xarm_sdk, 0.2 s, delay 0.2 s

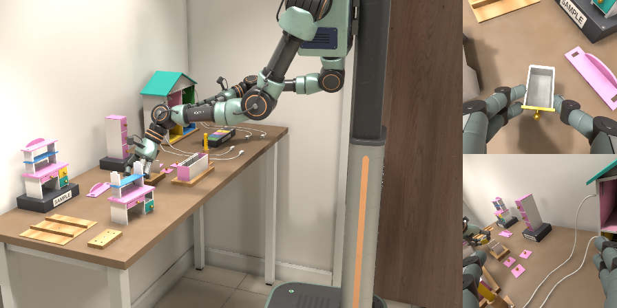R 529 -170 176, 73 64 -26, 57 -77 -28, 126, tips 0 -75 146, 12 74 147, -12 74 147. L 603 332 48, 37 45 -81, 78 -63 0, 30, tips 0 22 145, 12 -23 147, -12 -27 146. Base. Camera -157 1837 682, 26 -91 -31, -96 -27 -1
right.set_servo_cartesian([529.0, -169.7, 176.0, -132.7, -67.4, -8.3])
right.set_gripper_position(850)
right.move_thumb(0.0, -74.9, 145.6)
right.move_index(11.5, 73.6, 146.7)
right.move_middle(-11.5, 73.6, 146.7)
left.set_servo_cartesian([602.8, 331.8, 47.7, 179.8, -35.9, 51.0])
left.set_gripper_position(201)
left.move_thumb(0.0, 21.8, 145.0)
left.move_index(11.5, -23.1, 146.7)
left.move_middle(-11.5, -27.0, 145.9)
base.move(0.0, 0.0, 0.0)

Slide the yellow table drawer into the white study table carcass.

right.set_servo_cartesian([528.0, -170.0, 176.3, -132.8, -67.5, -8.1])
left.set_servo_cartesian([595.4, 338.5, 147.0, 175.3, -34.0, 38.8])
left.set_gripper_position(99)
left.move_thumb(0.0, 12.7, 142.5)
left.move_index(11.5, -12.5, 143.9)
left.move_middle(-11.5, -23.7, 145.2)
